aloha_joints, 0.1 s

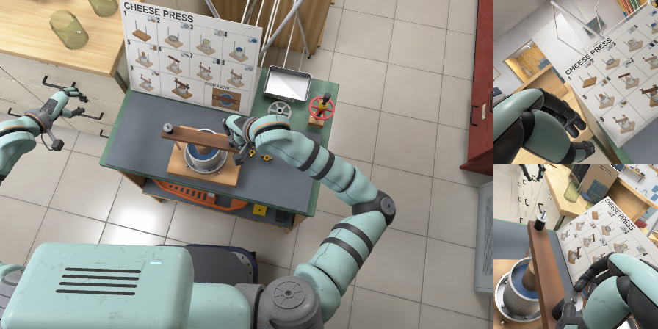R joints 55 52 -36 120 94 -89 63, 451 -90 230, -13 18 -97, 82 57 -1, 9, tips 14 24 90, 15 54 92, 5 37 57. L joints 18 71 -12 110 72 -39 34, 537 331 204, 37 -28 -89, -89 17 -42, 15, tips 13 -25 104, 18 -53 105, 4 -53 105. Torso joints 258. Base. Camera 132 -151 1069, 29 2 -96, 6 -100 0
[0.313, 1.239, -0.208, 1.918, 1.250, -0.678, 0.593, 0.19, 0.013, -0.025, 0.104, 0.018, -0.053, 0.105, 0.004, -0.053, 0.105, 0.960, 0.904, -0.628, 2.095, 1.632, -1.555, 1.102, 0.11, 0.014, 0.024, 0.090, 0.015, 0.054, 0.092, 0.005, 0.037, 0.057, 0.258, 0.000, 0.000, 0.000]

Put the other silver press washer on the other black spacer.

[0.314, 1.239, -0.208, 1.918, 1.250, -0.679, 0.593, 0.19, 0.013, -0.025, 0.104, 0.018, -0.053, 0.105, 0.004, -0.053, 0.105, 0.954, 0.900, -0.631, 2.093, 1.622, -1.551, 1.098, 0.07, 0.015, 0.026, 0.090, 0.016, 0.052, 0.090, 0.005, 0.037, 0.057, 0.258, 0.000, 0.000, 0.000]
